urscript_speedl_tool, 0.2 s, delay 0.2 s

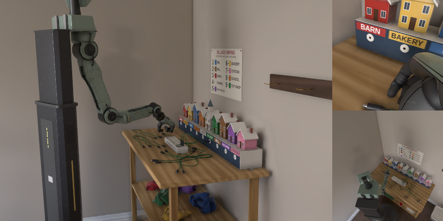R -19 587 2545, -19 88 43, 92 0 40, 11, tips 22 35 129, 23 78 131, 8 52 90, -13 48 80. Base. Camera 613, 0 17 99, 100 2 0

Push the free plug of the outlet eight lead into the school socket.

speedl(in_tool([-0.011, 0.003, 0.043, 0.00, 0.00, 0.00]), a=5)
rq_move(230)
set_thumb([0.000, 0.000, 0.000])
set_index([0.000, 0.000, 0.000])
set_middle([0.000, 0.000, 0.000])
set_ring([0.000, 0.000, 0.000])
set_base([0.000, 0.000, 0.00])
